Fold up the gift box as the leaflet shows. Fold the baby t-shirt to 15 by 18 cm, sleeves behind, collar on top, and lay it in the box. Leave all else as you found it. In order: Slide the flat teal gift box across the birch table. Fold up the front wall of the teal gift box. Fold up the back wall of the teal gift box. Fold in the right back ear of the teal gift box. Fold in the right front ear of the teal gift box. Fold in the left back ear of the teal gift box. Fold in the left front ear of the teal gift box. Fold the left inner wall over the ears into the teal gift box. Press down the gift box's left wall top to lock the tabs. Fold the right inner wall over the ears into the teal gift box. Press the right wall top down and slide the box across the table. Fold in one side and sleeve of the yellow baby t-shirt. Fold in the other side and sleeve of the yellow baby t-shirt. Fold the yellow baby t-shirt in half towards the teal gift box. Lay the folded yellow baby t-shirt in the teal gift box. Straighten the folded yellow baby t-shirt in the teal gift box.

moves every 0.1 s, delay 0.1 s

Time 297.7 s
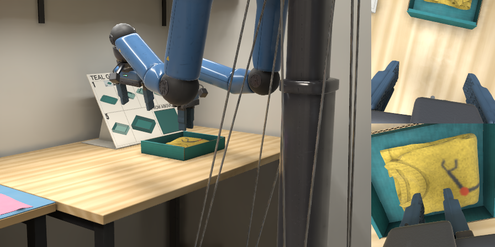C509 R502583718500600506561495579030e563534663 L465555666514592536581510443094e498531584

R495509496501500499500
R496511495
R496512496500501498497
R497513497
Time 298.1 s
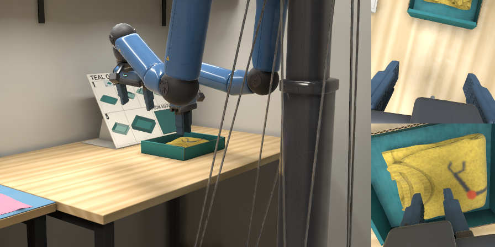C509 R500587716502600507561493579030e562533663 L465555666514592536581510443094e498531584

R497513497500500499500
R499513498500500499500
R500512499500500499500
R500511500
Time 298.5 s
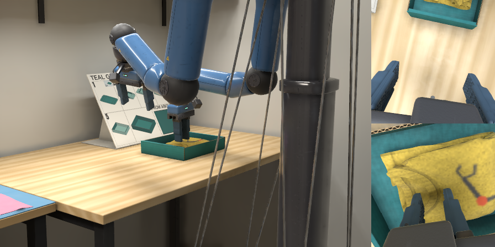C509 R499593715505600506561492579030e561533664 L465555666514592536581510443094e498531584

R500511500
R500509500
R500506500
hold
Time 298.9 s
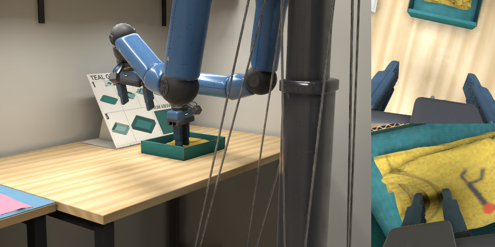C509 R499598715505600506561492579027e560533664 L465555666514592536581510443094e498531584

hold
R500500500
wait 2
R500501501
R501501501500500500493
R501501501
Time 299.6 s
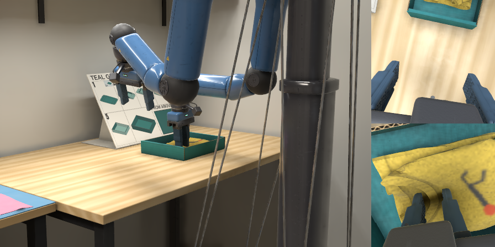C509 R499599715505600506561492579027e560533664 L465555666514592536581510443094e498531584

R501500502500500500490
R502499502
R502499502500500500494
R502500502
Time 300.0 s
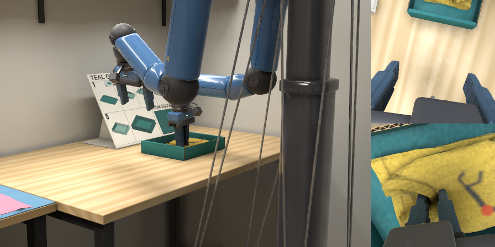C509 R500599716505600506561492579017e560533664 L465555666514592536581510443094e498531584

R502500502500500500494
R502500502500500500494
R501500502
R501500501
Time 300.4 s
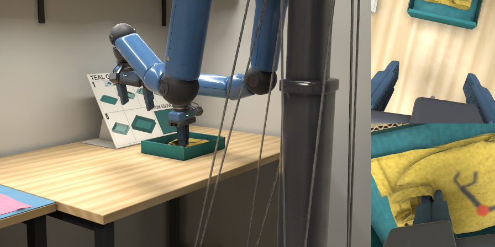C509 R501599717505600506561492579005e561533664 L465555666514592536581510443094e498531584

R501500501
R501500501500500500490
hold
hold
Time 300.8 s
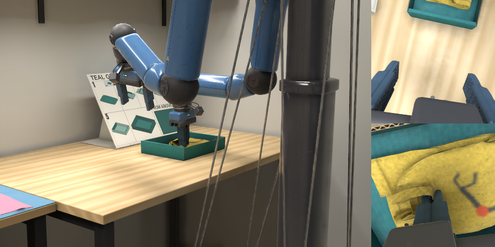C509 R501599717505600506561492579004e561533664 L465555666514592536581510443094e498531584

hold
R499497499501500499500
R498495498502500498500
R498494497502500498500
R498495497502500499500
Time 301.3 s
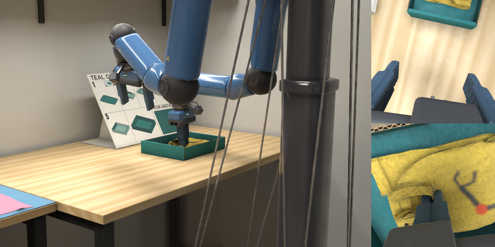C509 R501598717507599508561490579004e560533664 L465555666514592536581510443094e498531584

R498496497502500499500
R498497497502500499500
R498497497502500499500
R498498497501500499500
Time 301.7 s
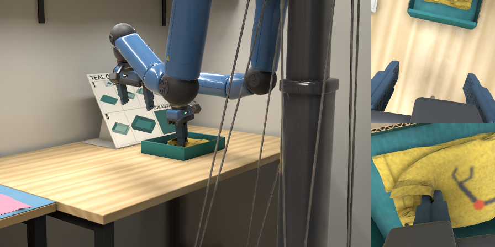C509 R500596715508599511561486578004e560533664 L465555666514592536581510443094e498531584

R497499496501500498500
R497499496
R497499496502500499500
R497499496502500499500
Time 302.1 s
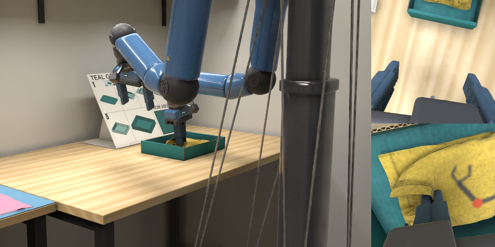C509 R498595714510599513560484578004e560533664 L465555666514592536581510443094e498531584

R497499496
R497499495501500499500
R496500495502500499500
R496500496
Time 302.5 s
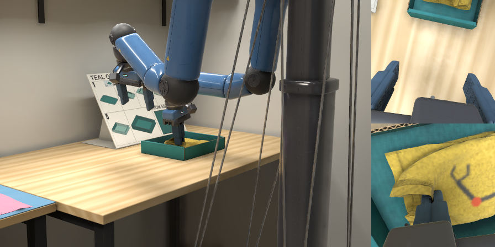C509 R497595712512598515560481578004e559533664 L465555666514592536581510443094e498531584

R498499497
R500499499500500499500
hold
R500500500
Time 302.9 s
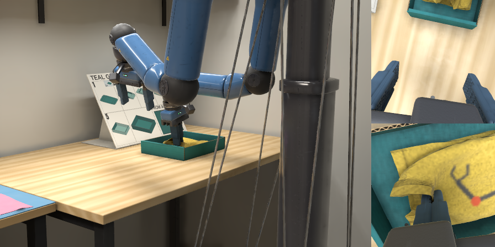C509 R496595711513598516560479577004e559533664 L465555666514592536581510443094e498531584

hold
hold
R500503500500500501500
R500506500499500501500
R501507500498500501500
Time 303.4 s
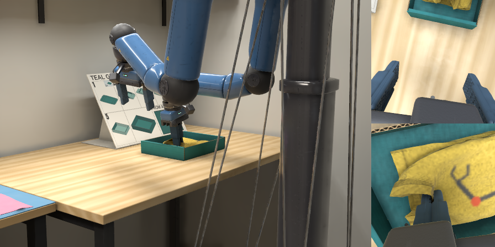C509 R496596711512598516560480577004e559533664 L465555666514592536581510443094e498531584

R500506500498500502500
R500504499498500502500
R500503499498500501510
R499502499499500501508
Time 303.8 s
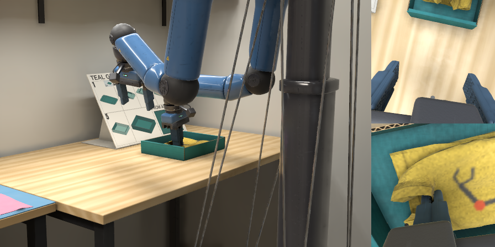C509 R496598711510599513560483578004e559533664 L465555666514592536581510443094e498531584

R498500498500500500513
R498500497
R498501497500500500509
R498501497
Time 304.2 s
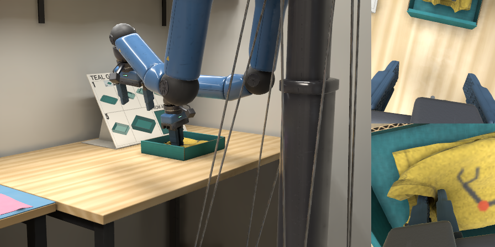C509 R495599710510599512561484578014e559533664 L465555666514592536581510443094e498531584

R498500497500500500508
R498500497
R498500497500500500506
R498500497
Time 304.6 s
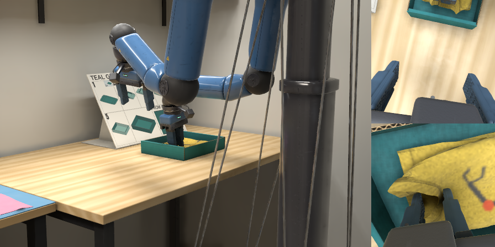C509 R494599709510599512561484578029e559533664 L465555666514592536581510443094e498531584

hold
R499501499
hold
hold
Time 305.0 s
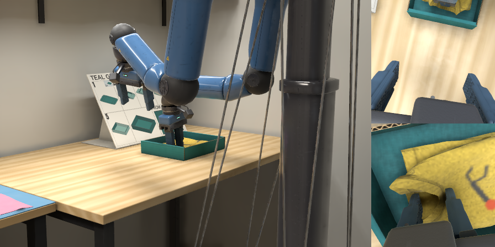C509 R494599708510599512561484578035e558533664 L465555666514592536581510443094e498531584

hold
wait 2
R500498500495500504500
R501496500491500508500
R501496500490500508500
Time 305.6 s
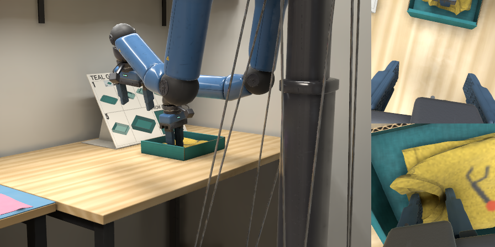C509 R494599708506600507561491579035e559533664 L465555666514592536581510443094e498531584

R500497500490499507500
R499498500492499506500
R499498499494500505500
R498499497495500504500
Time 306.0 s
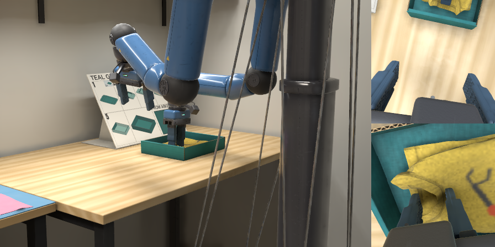C509 R494598708496600494561508579035e560533664 L465555666514592536581510443094e498531584

R497499497495500504500
R496499496496500503500
R496500494496500502500
R495500493497500502500
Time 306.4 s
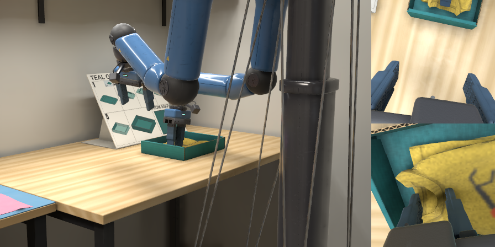C509 R492597706490599487560516578035e560533664 L465555666514592536581510443094e498531584

R495500493498501502500
R496500494498500502500
R497500496
hold
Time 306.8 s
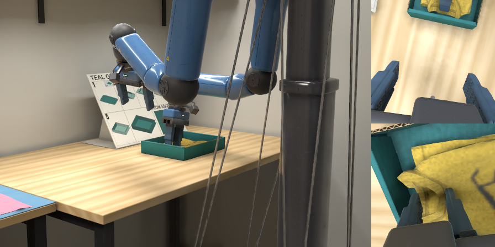C509 R490597703488598484560521578035e561533664 L465555666514592536581510443094e498531584

hold
hold
R500497499
R500494498501501500500
R500490498
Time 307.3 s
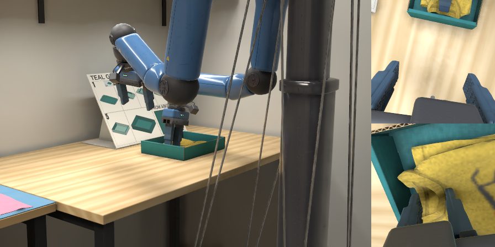C509 R490597703488598484560521578035e561533664 L465555666514592536581510443094e498531584

R500487499501500500500
R500485499502500499500
R501484500502500499509
R504484500503500500500
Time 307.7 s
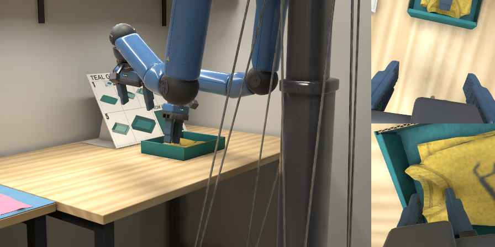C509 R490592703488598486560518578035e561533663 L465555666514592536581510443094e498531584

R508484499503500500518
R512482499503500499500
R515480499504501499526
R518480498505501500500
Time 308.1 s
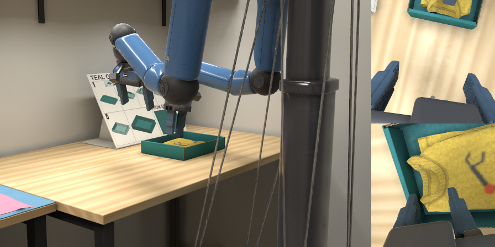C509 R493584702489599491560514578049e564534661 L465555666514592536581510443094e498531584

R520481498505500500509
R520481498504500499500
R519482497504500499505
R518483497503500500500
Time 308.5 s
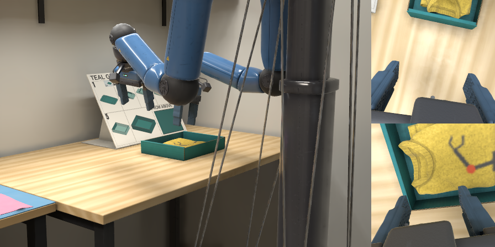C509 R502575702489599498561509579070e571534656 L465555666514592536581510443094e498531584

R517484497503500500504
R517484496503500500500
R517485495503500500505
R517485495
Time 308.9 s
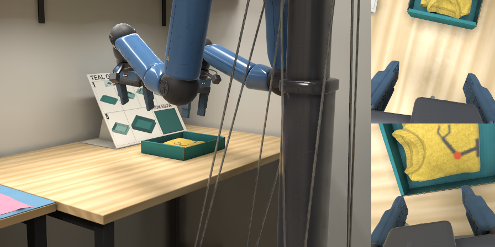C509 R510568700488599503561505579079e577533652 L465555666514592536581510443094e498531584

R518485495502500500505
R518486495503500500500
R517487495503500500505
R517487494502500500500
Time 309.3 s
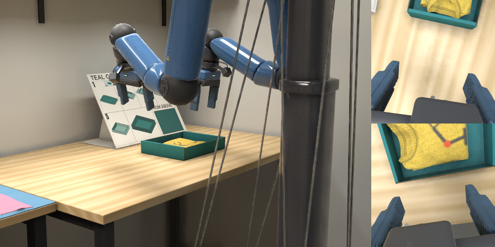C509 R517561698488599507561502579089e582531647 L465555666514592536581510443094e498531584

R517488494
R510493496501500500500
R503498499
hold
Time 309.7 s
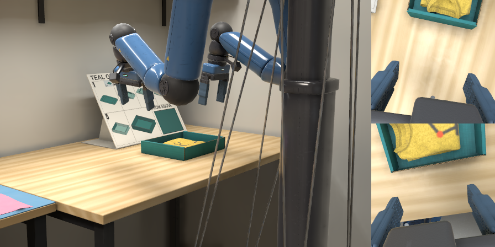C509 R524556696488599509561500579094e587530642 L465555666514592536581510443094e498531584

hold
R500500500
hold
hold
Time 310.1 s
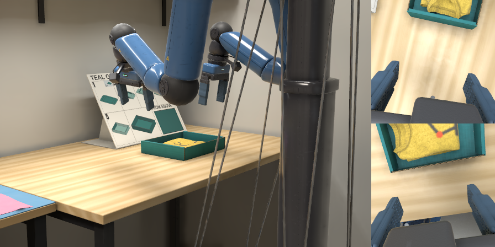C509 R524556696488599509561500579094e587530642 L465555666514592536581510443094e498531584

hold
hold
hold
hold
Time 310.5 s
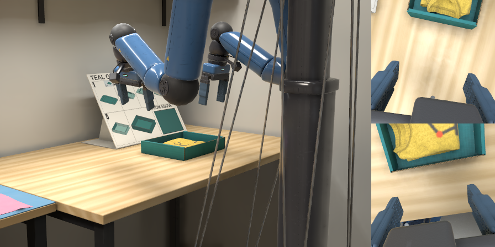C509 R524556696488599509561500579094e587530642 L465555666514592536581510443094e498531584

hold
hold
hold
hold
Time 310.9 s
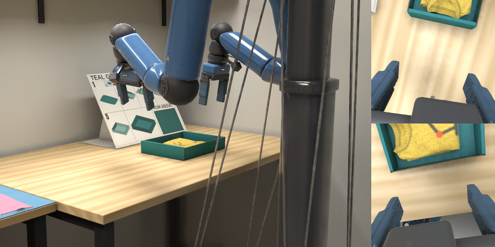C509 R524556696488599509561500579094e587530642 L465555666514592536581510443094e498531584

done
